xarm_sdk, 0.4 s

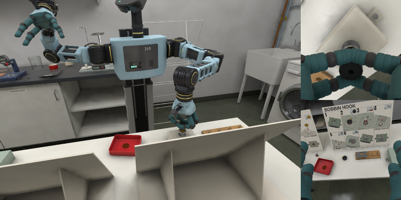R 316 -404 445, 86 1 -51, -7 -99 -14, 112, tips 19 -66 131, 19 66 131, -19 66 131, -19 -66 131. L 533 73 77, 0 0 -100, -78 -63 0, 0, tips 19 3 109, 19 -3 108, -19 -4 109, -19 4 108. Base. Camera 1021 -173 485, -87 20 -46, 25 97 -4
right.set_servo_cartesian([316.0, -404.1, 444.6, -164.9, -57.9, -16.8])
right.set_gripper_position(850)
right.move_thumb(18.6, -65.8, 131.2)
right.move_index(18.6, 65.7, 131.2)
right.move_middle(-18.6, 65.7, 131.2)
right.move_ring(-18.6, -65.7, 131.2)
left.set_servo_cartesian([533.1, 72.7, 76.9, -179.7, 0.1, -51.2])
left.set_gripper_position(0)
left.move_thumb(18.6, 3.2, 108.6)
left.move_index(18.6, -3.4, 108.0)
left.move_middle(-18.6, -3.6, 108.6)
left.move_ring(-18.6, 4.0, 108.4)
base.move(0.0, 0.0, 0.0)

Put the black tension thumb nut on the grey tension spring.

right.set_servo_cartesian([316.1, -404.0, 444.6, -165.0, -57.9, -16.7])
left.set_servo_cartesian([532.5, 72.8, 75.3, -179.8, 0.2, -106.3])
left.move_thumb(18.6, 1.4, 106.6)
left.move_index(18.6, -1.0, 106.8)
left.move_middle(-18.6, 0.2, 106.2)
left.move_ring(-18.6, 0.7, 106.6)
base.move(-0.1, 0.0, 0.0)
